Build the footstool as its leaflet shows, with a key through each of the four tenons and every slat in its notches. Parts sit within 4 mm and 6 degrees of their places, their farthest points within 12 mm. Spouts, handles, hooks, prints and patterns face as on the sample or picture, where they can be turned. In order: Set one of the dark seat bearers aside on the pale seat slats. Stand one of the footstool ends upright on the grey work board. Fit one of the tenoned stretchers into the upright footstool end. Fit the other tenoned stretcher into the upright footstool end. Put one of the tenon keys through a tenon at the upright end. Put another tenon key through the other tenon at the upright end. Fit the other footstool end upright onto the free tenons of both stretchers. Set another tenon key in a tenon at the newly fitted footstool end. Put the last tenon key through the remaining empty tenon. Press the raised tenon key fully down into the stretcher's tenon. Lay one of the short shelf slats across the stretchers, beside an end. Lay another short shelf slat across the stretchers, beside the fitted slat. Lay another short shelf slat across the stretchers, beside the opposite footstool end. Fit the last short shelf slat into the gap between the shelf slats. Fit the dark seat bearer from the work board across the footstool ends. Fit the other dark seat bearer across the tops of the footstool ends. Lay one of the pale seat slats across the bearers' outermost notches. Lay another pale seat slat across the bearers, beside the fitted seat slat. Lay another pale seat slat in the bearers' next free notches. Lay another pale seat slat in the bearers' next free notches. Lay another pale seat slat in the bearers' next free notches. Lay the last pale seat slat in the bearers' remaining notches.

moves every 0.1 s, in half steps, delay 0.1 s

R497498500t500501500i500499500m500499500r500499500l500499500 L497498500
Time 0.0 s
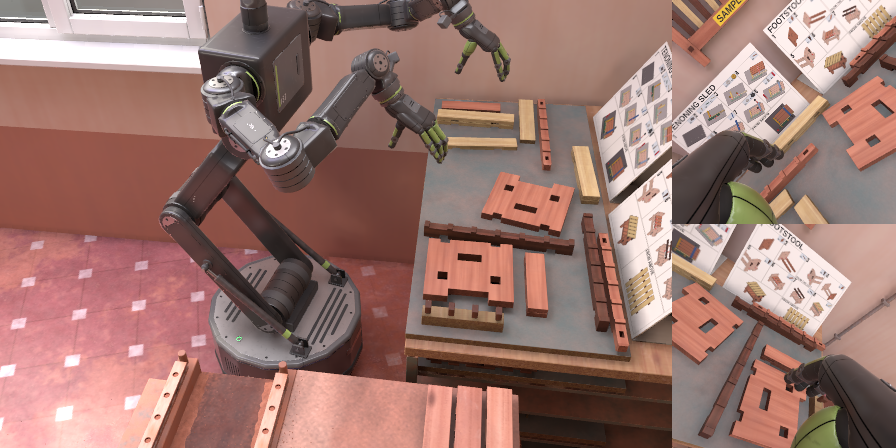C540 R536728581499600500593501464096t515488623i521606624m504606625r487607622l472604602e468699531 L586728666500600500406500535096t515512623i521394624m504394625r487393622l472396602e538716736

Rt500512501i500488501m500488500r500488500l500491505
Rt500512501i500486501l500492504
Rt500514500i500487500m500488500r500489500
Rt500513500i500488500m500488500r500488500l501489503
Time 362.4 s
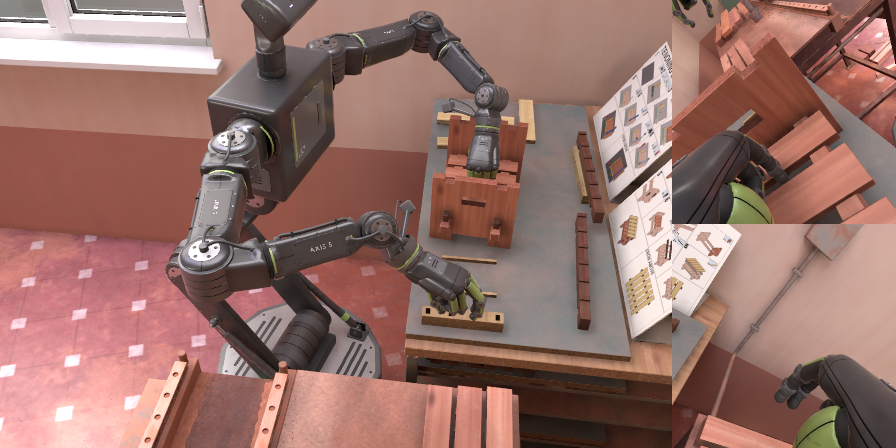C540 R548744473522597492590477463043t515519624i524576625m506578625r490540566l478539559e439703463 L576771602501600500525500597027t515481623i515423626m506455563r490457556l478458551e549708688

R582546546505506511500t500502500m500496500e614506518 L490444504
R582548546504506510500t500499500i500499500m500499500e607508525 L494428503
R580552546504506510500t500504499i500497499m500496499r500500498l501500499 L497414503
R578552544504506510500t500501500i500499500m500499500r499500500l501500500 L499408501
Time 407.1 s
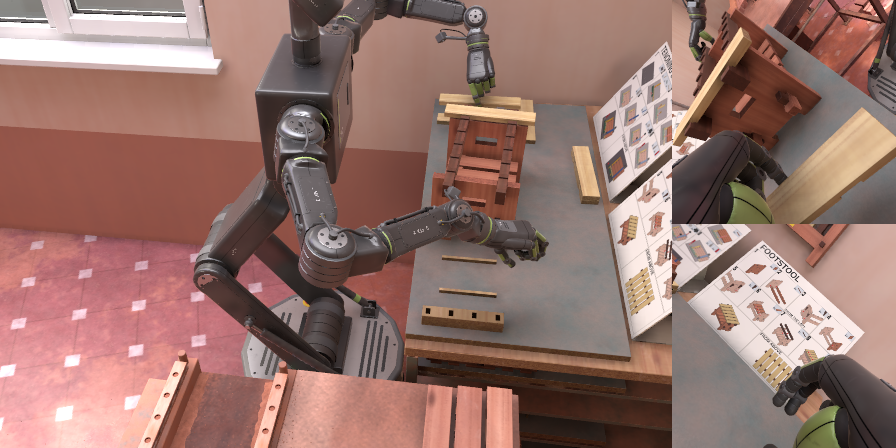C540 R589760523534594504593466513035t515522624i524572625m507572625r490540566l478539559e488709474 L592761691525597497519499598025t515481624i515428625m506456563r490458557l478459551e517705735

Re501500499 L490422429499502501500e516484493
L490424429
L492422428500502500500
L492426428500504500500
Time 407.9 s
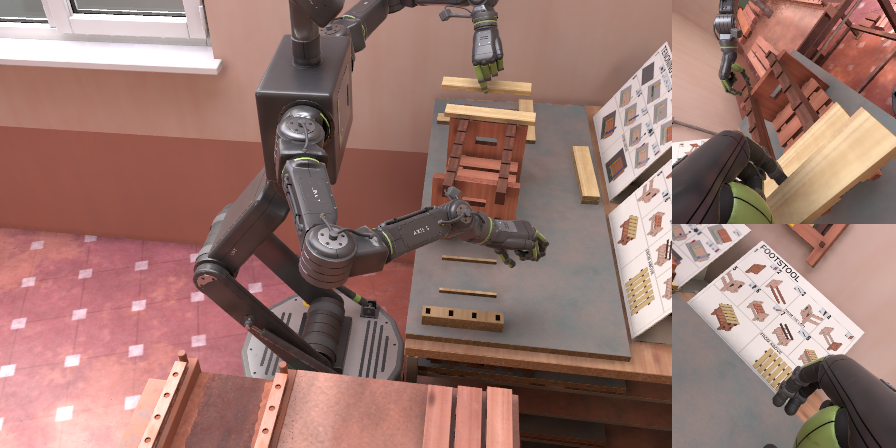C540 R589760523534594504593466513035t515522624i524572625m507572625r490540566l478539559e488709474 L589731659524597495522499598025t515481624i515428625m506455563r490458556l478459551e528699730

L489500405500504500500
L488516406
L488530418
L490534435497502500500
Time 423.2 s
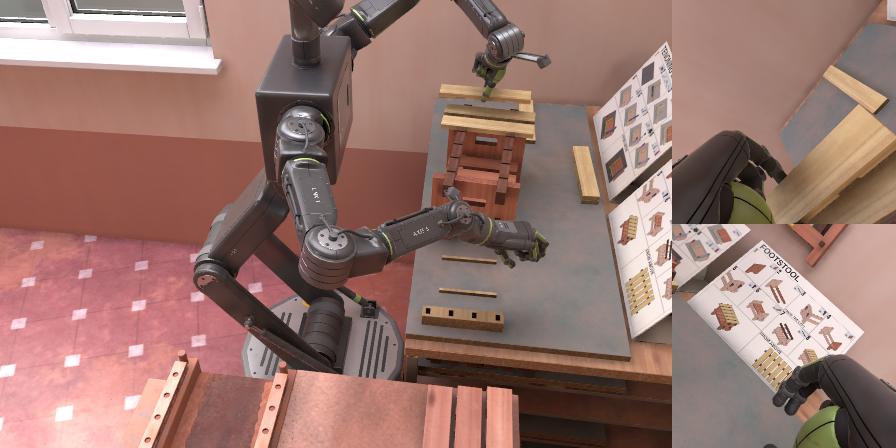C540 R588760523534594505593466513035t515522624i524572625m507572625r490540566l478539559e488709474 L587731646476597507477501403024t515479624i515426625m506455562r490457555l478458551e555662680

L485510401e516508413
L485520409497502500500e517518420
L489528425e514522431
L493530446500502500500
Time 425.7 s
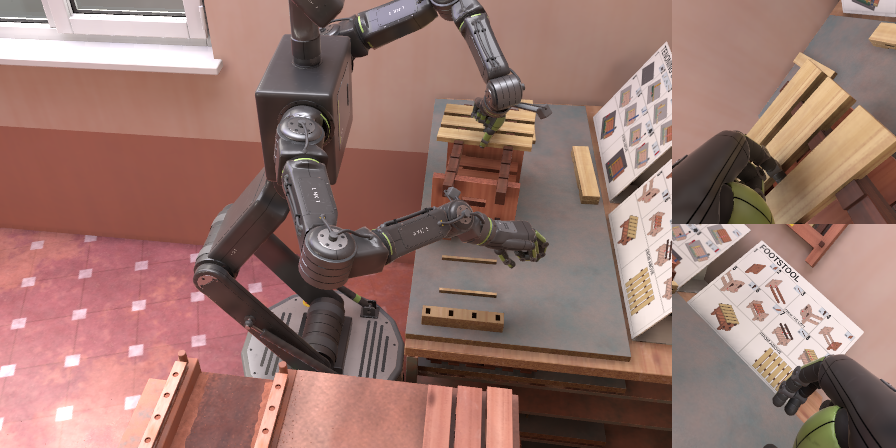C540 R588760523534594505593466513035t515522624i524572625m507572625r490540566l478539559e488709474 L583743615477597508475502403024t514480624i515425625m506455562r490457555l478458551e561669651

Lt499511500i500501500
Lt499507499i501500500
Lt500501500i500501500
Lt500499500i500501500
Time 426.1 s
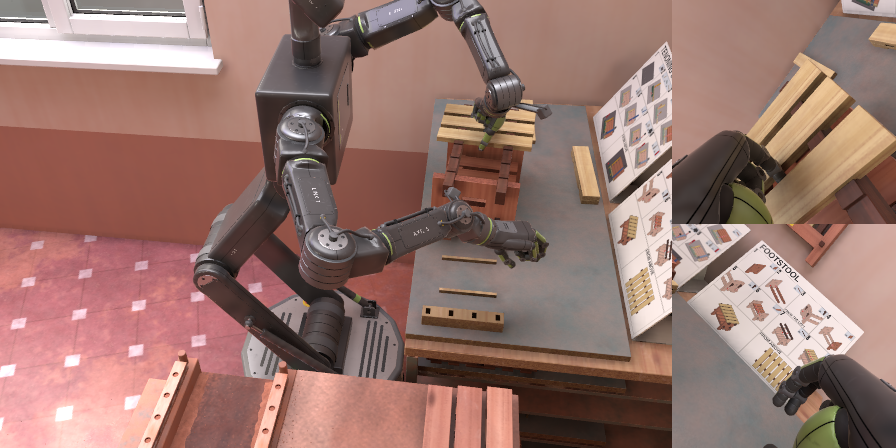C540 R588760523534594505593466513035t515522624i524572625m507572625r490540566l478539559e488709474 L583743615477597508474502403037t512492624i515425625m506455562r490457555l478458551e561669651

Lt500498500
Lt500498500
Li500501500
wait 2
L496500504
L493498504
L490492504
L487484507
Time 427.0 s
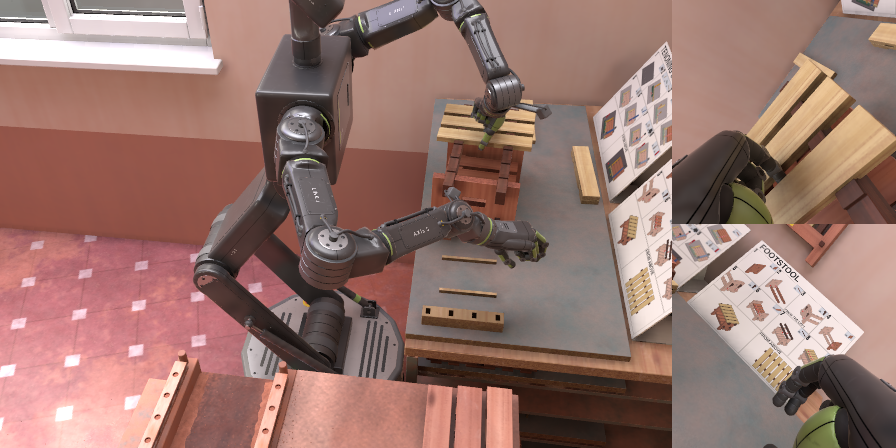C540 R589760523534594505593466513035t515522624i524572625m507572625r490540566l478539559e488709474 L583743615477597508474502403035t513490624i514425625m506455562r490457555l478458551e561668651

L489472508499502499500i500501500
L493462513499504499500
L505460526499510499500
L517462541499518499500
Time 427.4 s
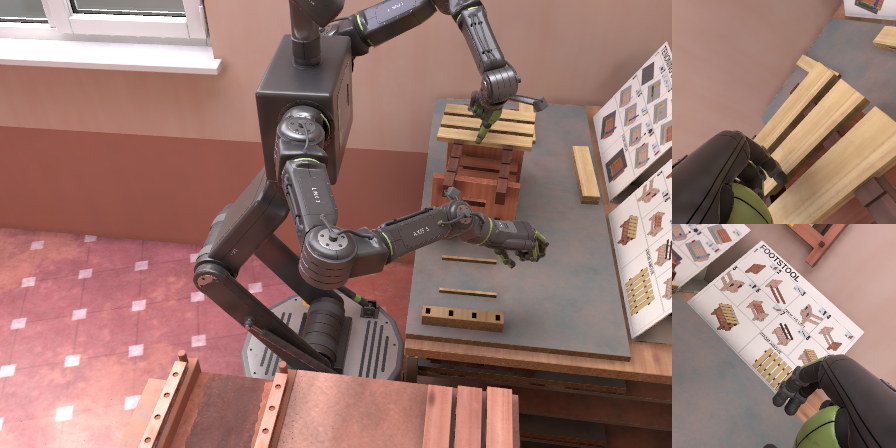C540 R588760523534594505593466513035t515522624i524572625m507572625r490540566l478539559e488709474 L581738616478597508473501404034t512490624i514425625m506455562r490457555l478458551e559665654

L528470559497526497500t500501500e486476555
L535480571497530494500e484480568
L539488579497534494500e486490577
L541494580497536494500e484496582
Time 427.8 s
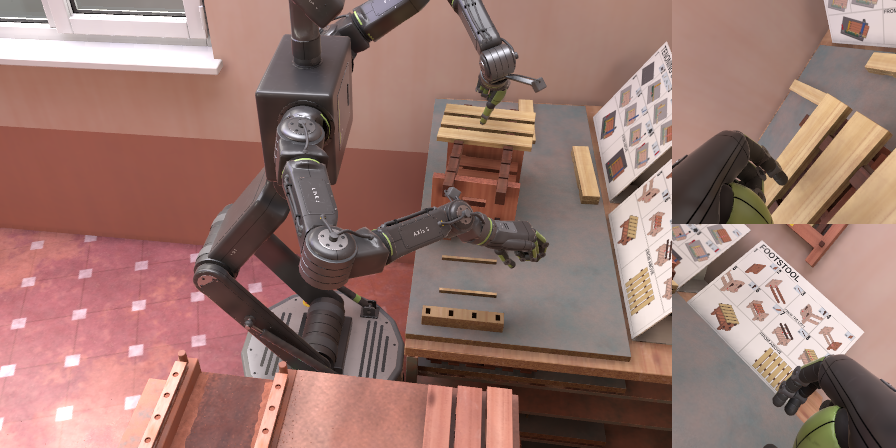C540 R589760523534594505593466513035t515522624i524572625m507572625r490540566l478539559e488709474 L587732628482598510456501410035t512490624i514425625m506455562r490457555l478458551e556660667

L542496579496536496500e480502586
L541496577494534494500e477508586
L541504577494534494500e474516586
L539514576496534496500e477534589
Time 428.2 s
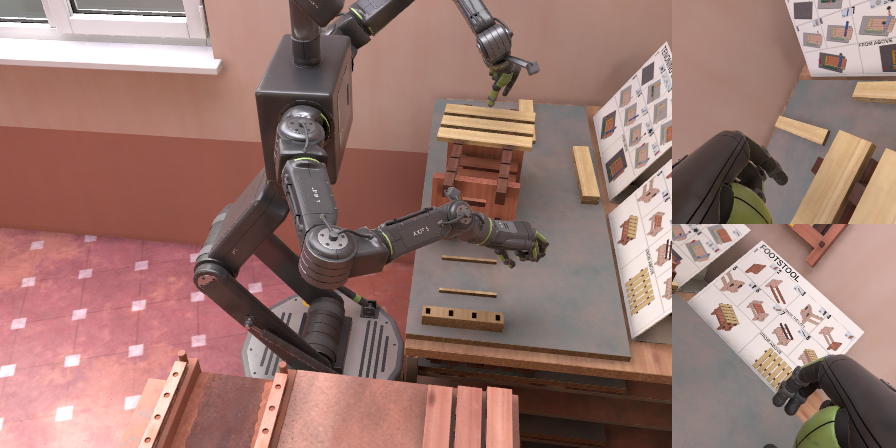C540 R588760523534594505593466513035t515522624i524572625m507572625r490540566l478539559e488708474 L597731645488599511434500425035t512490624i514425625m506455562r490457555l478458551e552660686

L538530574496534496500e484568596
L538544574496534496500e482578592
L538556574496532496500e476570579
L538562572493532496500e470572570
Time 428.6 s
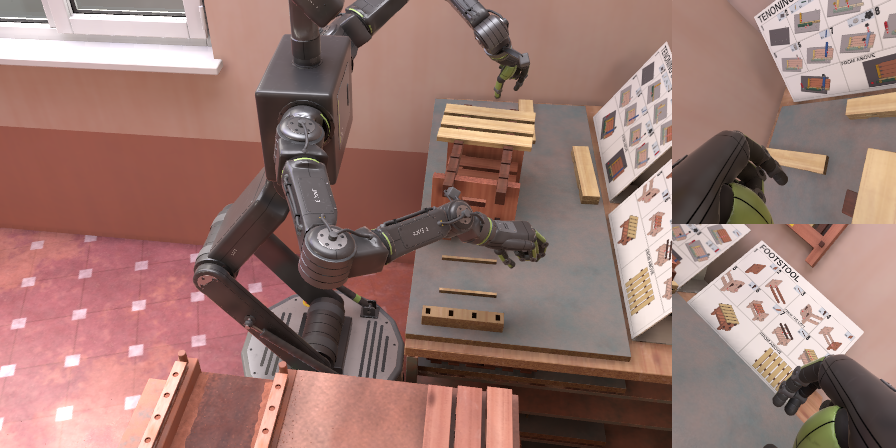C540 R588760523534594505593466513035t515522624i524572625m507572625r490540566l478539559e488709474 L606738661493599510417500444035t512490624i514425625m506455562r490457555l478458551e547672706

L537566570493532496500e468568562
L537566570494532497500e466558552
L540564570494532497500e469560543
L540566570494530497500
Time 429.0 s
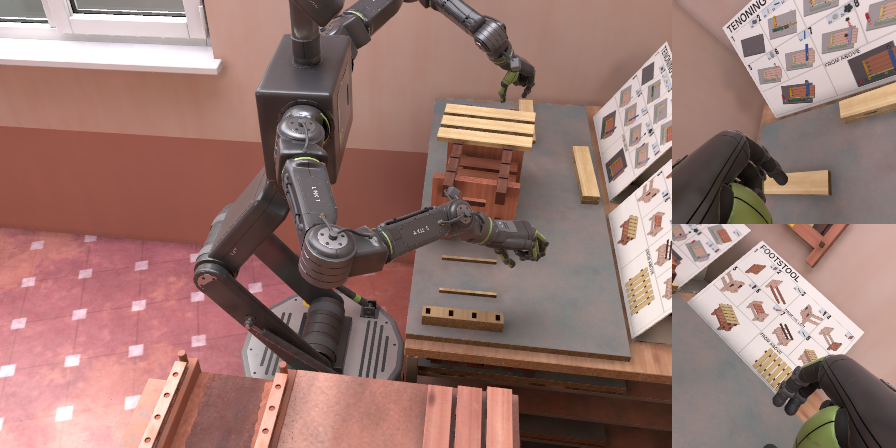C540 R588760523534594505593466513035t515522624i524572625m507572625r490540566l478539559e488708474 L615752677497600507406500466035t512490624i514425625m506455562r490457555l478458551e540686719

L538566572494530497500
L538566569493532498500
L538566569492532500500
L540564567493532498500
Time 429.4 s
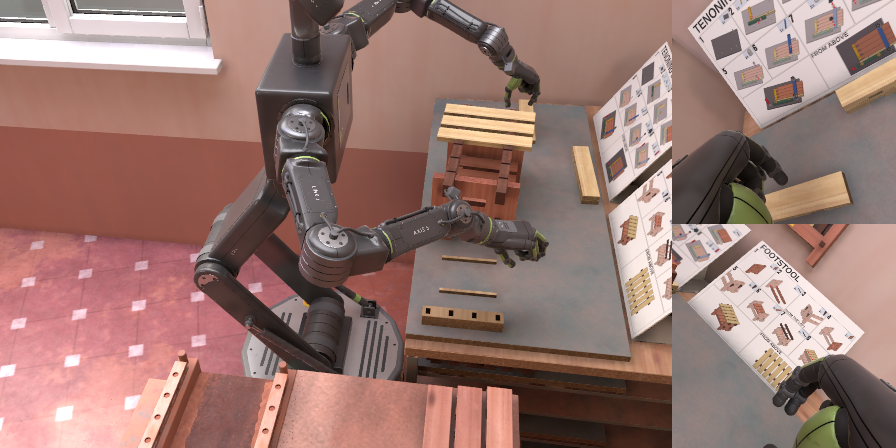C540 R589760523534594505593466513035t515522624i524572625m507572625r490540566l478539559e488708474 L623767692499600504401499490035t512490624i514425625m506455562r490457555l478458551e536696725

L538558563493528498500
L533550554496524498500
L525534540497518497500
L516520523497512497500
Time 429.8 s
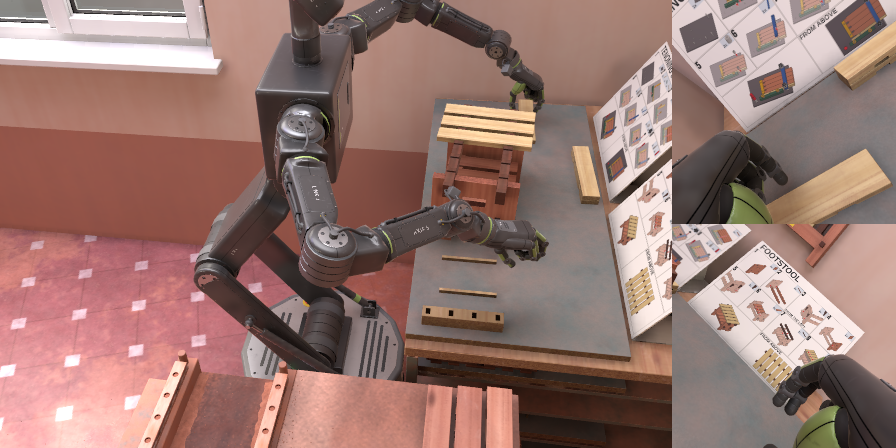C540 R589760523534594504593466513035t515522624i524572625m507572625r490540566l478539559e488708474 L631781707499600500401499511035t512490624i514425625m506455562r490457555l478458551e539703723

L505508509
hold
hold
hold
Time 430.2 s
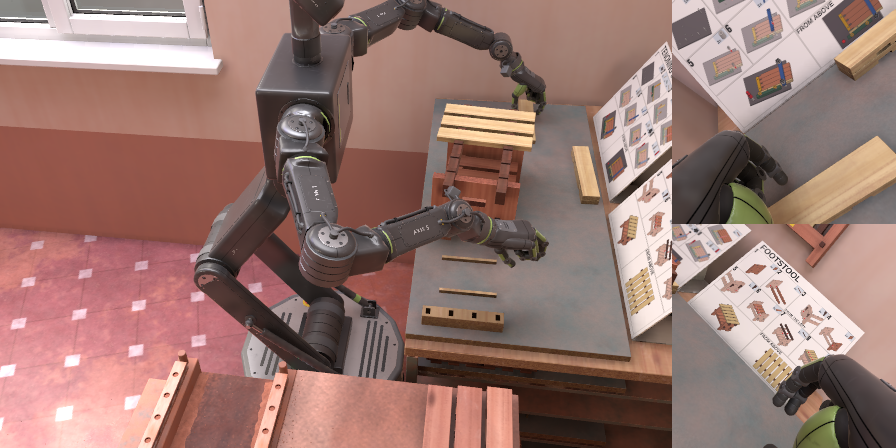C540 R589760523534594504593466513035t515522624i524572625m507572625r490540566l478539559e488708474 L633784710500600499401500516035t512490624i514425625m506455562r490457555l478458551e540706721

L499496499504502499500t503499501i501492500m500501508r500503507l501503506
L499496499510502499500
L497498497517500498500t502499500
L497498497521498496500m500500506r500500502l500500502
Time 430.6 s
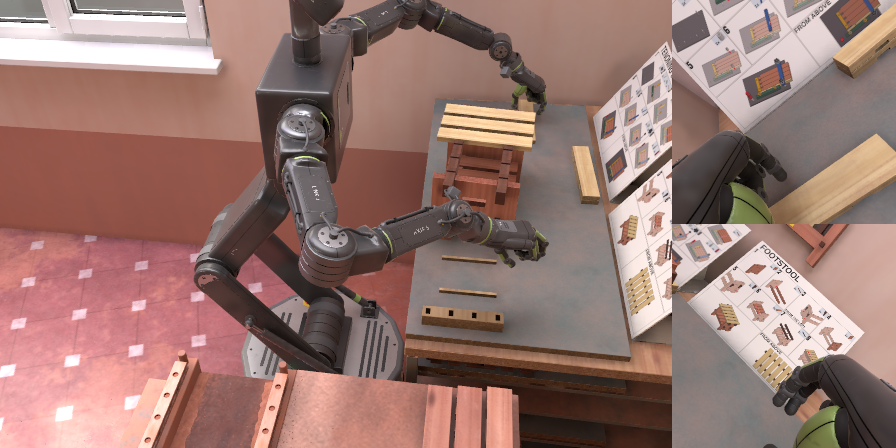C540 R589760523534594504593466513035t515522624i524572625m507572625r490540566l478539559e488708474 L633784710500600502401500517037t515490625i515419626m506456569r490459561l479461555e540706721

L497498497524500496500r500500502l500500502
L497498497524500496500r500500502e504496499
L497498497518500496500r500500502l500500502
Re500502500 L499498499513500496500r500500502e500508500
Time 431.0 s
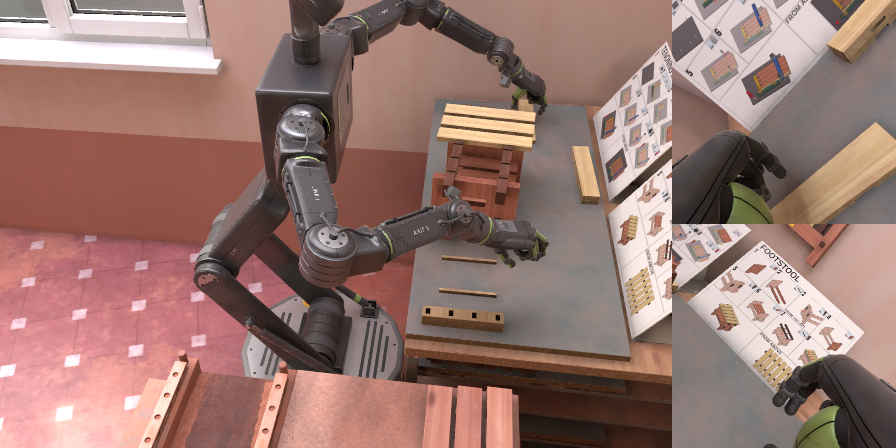C540 R589760523534594505593466513035t515522624i524572625m507572625r490540566l478539559e488708474 L633784710503598519401500517037t515489624i515417625m506456574r490460564l478461558e541703721

hold
hold
hold
Ll501500500
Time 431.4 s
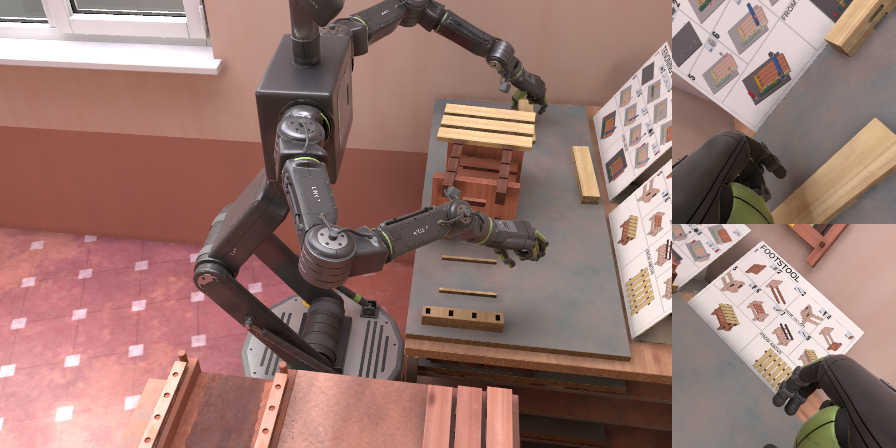C540 R589760523534594504593466513035t515522624i524572625m507572625r490540566l478539559e488709474 L633784710504597525401500516037t515489624i515417625m506456575r490460566l478461559e541704721

L497498500
L497502500
L497510500
L497518500500498500500
L497522500
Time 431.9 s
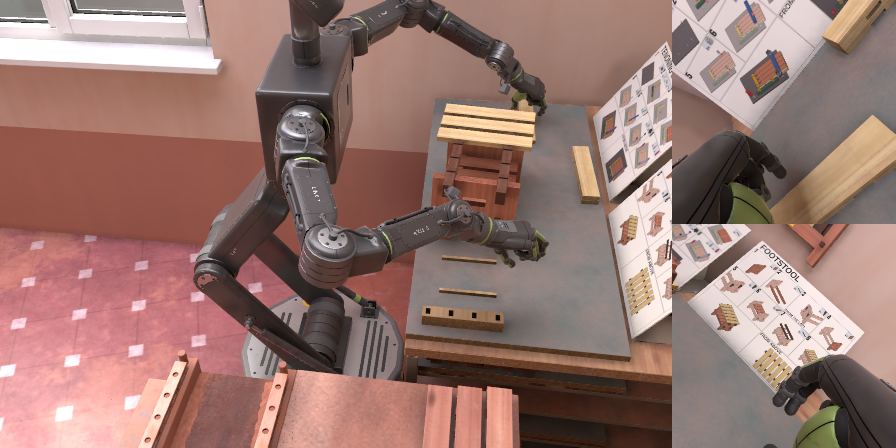C540 R588760523534594505593466513035t515522624i524572625m507572625r490540566l478539559e488709474 L633786710504597525401500516037t515489624i515417625m506456575r490460566l479461559e541704721

L497522497
L497518497
L497512500500500500500
L499506501
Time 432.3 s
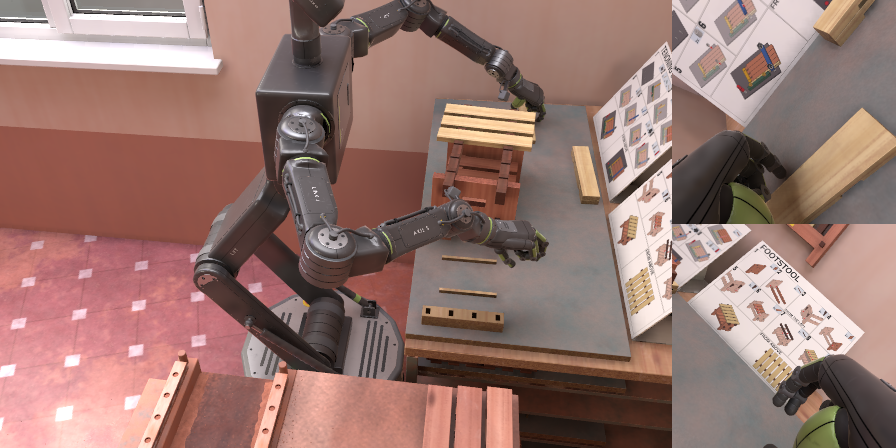C540 R589760523534594505593466513035t515522624i524572625m507572625r490540566l478539559e488709474 L633790710504597525401500516037t515489624i515417625m506456575r490460566l479461559e543707719

hold
L499498499
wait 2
Lt500495500i500505500
hold
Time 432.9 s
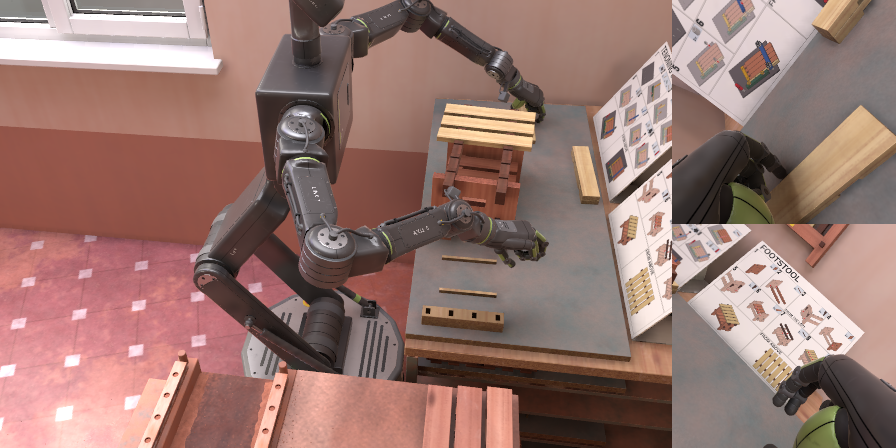C540 R588760523534594505593466513035t515522624i524572625m507572625r490540566l478539559e488709474 L633791710504597525401500516037t515489624i515417625m506456575r490460566l479461559e543707719

Li500505500
Lt500496500i500505500
Li500505500
Lt500496500i500505500
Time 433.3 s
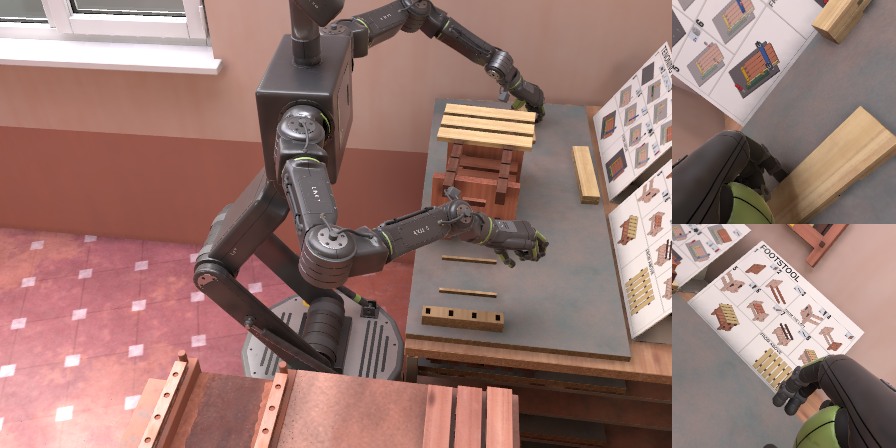C540 R589760523534594505593466513035t515522624i524572625m507572625r490540566l478539559e488709474 L633791710504597525401500516028t515483624i515423626m506456575r490460566l479461559e543707719

Lt500496500i500506500
Lt499500500i500501500
Lt500496499i501505499m500500499
Lt500491499i501510498m500500497r500500497l500500498
Lt501487498i502514497
Lm500500497r500500497l501500497
L497496500t501487498i501514498m500500497r500500497
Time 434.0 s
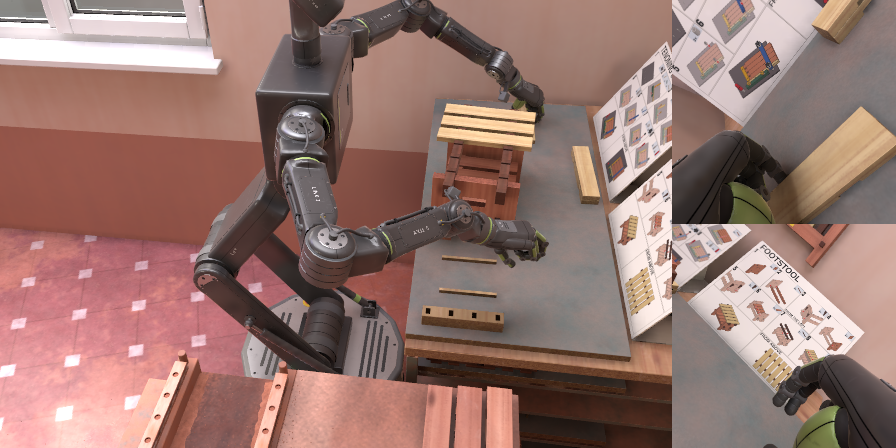C540 R589760523534594505593466513035t515522624i524572625m507572625r490540566l478539559e488709474 L633791710504597525401500516024t515480624i515426625m506456572r490460564l479461558e543707719

L497494500m500500497l501499498
L499484499m500500497r500500497l500500498
L499472499t501491498i501509498m500500497l500500498
L496458496500498500500t500494499i501506499m500500497r500499497l500500498
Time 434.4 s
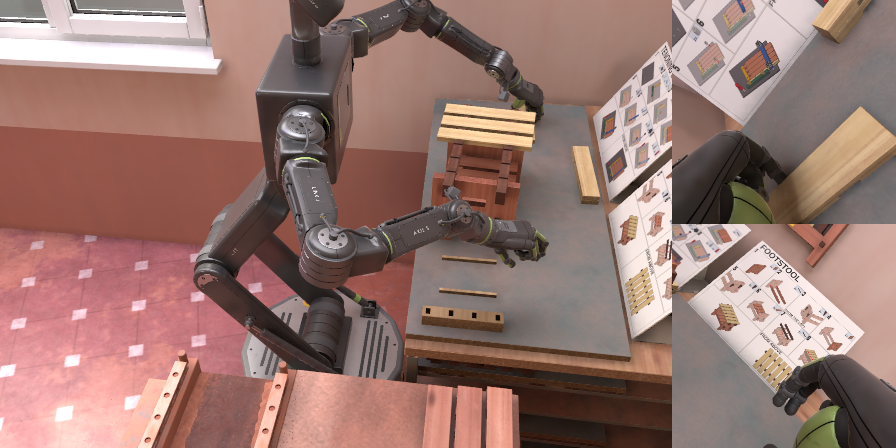C540 R589760523534594504593466513035t515522624i524572625m507572625r490540566l478539559e488709474 L633790710504597525401500516024t515481624i515427626m506456568r490460561l479460555e543707719

L493446490500496500500l500499498
L488434476500492500500t500492499i501507499
L481426463500486500500t500491499i501509499m500499499r500499499l500499499
L476420451500482500500t501490498i501510498m500499498l500499499e491470505
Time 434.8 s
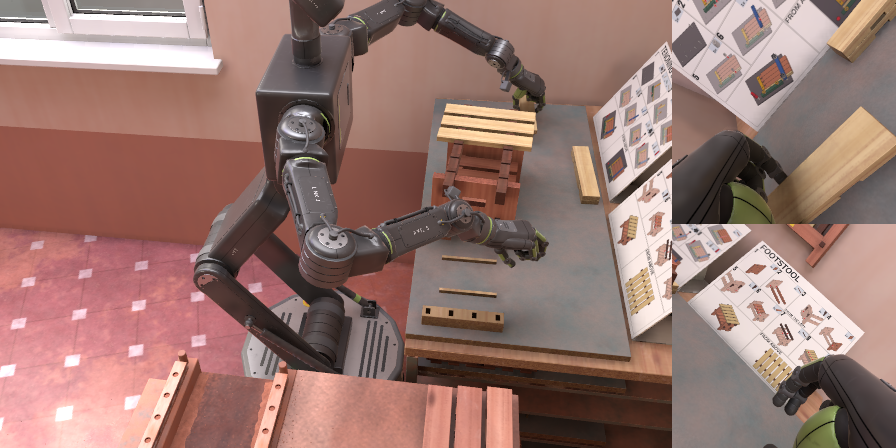C540 R589760523534594504593466513035t515522624i524572625m507572625r490540566l478539559e488709474 L632780708503597525401500512025t515481624i515426625m506456565r490459558l478460553e540703722

L471418447500478500500t501488498i501511498r500499499e497466500
L470416443500476500500t501487498i502513498
L469416441501478501500m500500499r499499499
L470416440501478501500
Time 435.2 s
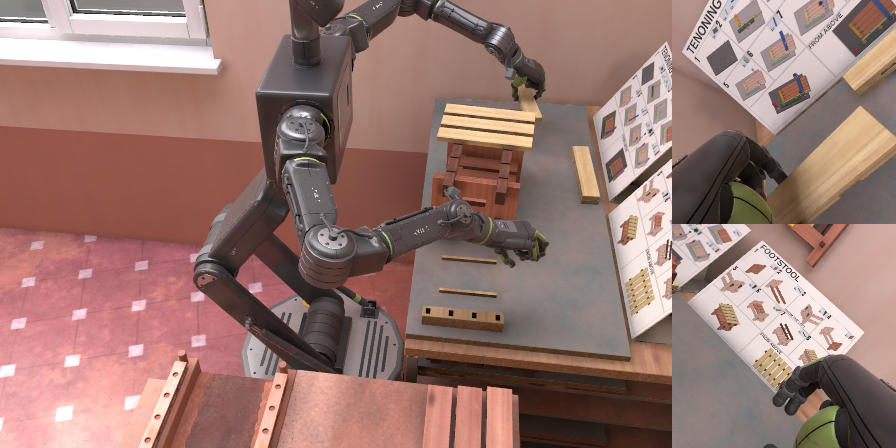C540 R588760523534594505593466513035t515522624i524572625m507572625r490540566l478539559e488709474 L626763696500597524400501497025t515481624i515427626m506455564r490458557l478459552e538696723

L470416440501476501500i501513497
L469416439500476500500e523460472
L469418439500476500500e525458468
L466426436500474503500e529454458
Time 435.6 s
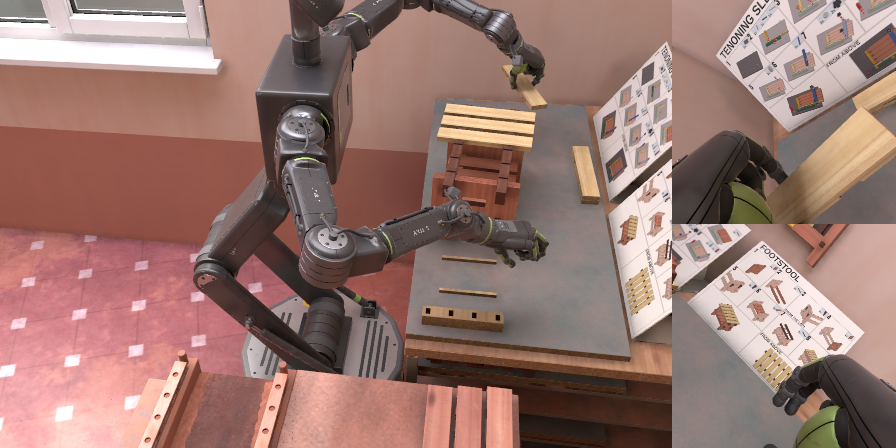C540 R589760523534594504593466513035t515522624i524572625m507572625r490540566l478539559e488709474 L620745683496597524402501479025t515481624i515427625m506455563r489457556l478459552e541689719

L463438430500472503500
L461452421501470501500
L458468416500468500500
L455482413500466500500
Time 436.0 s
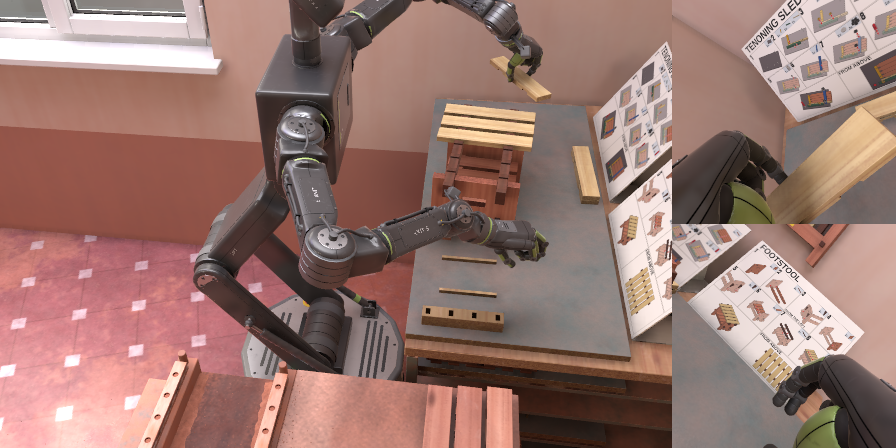C540 R588760523534594505593466513035t515522624i524572625m507572625r490540566l478539559e488709474 L612731668491597523409501459025t515481624i515427625m506455563r489457556l478459552e548681709

L454494411500464503500e540466415
L454500411500464503500e530448404
L454498411500464500500e518438397
L452498413500464500500e509442391
